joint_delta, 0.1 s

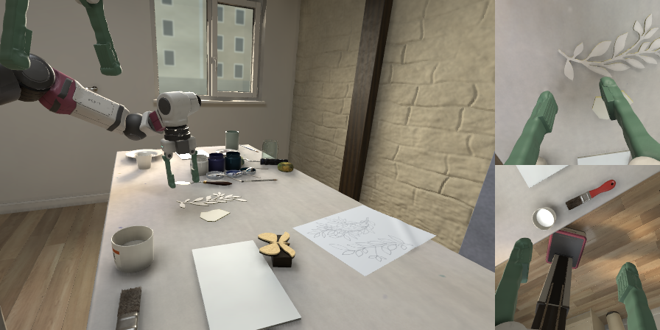R joints 115 8 6 -157 116 -160, 527 2 366, 0 0 -100, 0 -100 0, 100. L joints 24 54 95 -127 112 -28, 422 369 85, 8 6 -100, 62 78 10, 53. Torso joints 808. Camera 850 -233 346, -35 89 -28, 93 37 4

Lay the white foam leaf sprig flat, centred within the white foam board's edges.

L494481470485494477460
